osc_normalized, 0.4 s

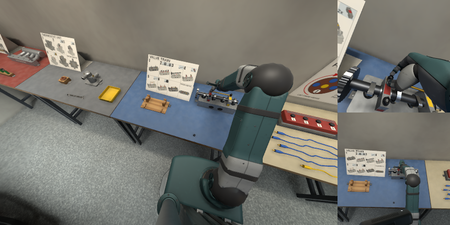R 697 32 140, 15 22 -96, 95 -29 8, 6, tips 14 32 123, 16 61 125, 7 45 62. Base. Camera 8 191 780, 52 14 -84, 26 -97 0

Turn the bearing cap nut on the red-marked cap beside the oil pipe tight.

[0.002, -0.006, 0.002, 0.000, 0.000, 0.000, 0.75, 0.008, -0.008, 0.006, -0.005, 0.016, 0.007, 0.000, -0.009, 0.050, 0.000, 0.000, 0.000]
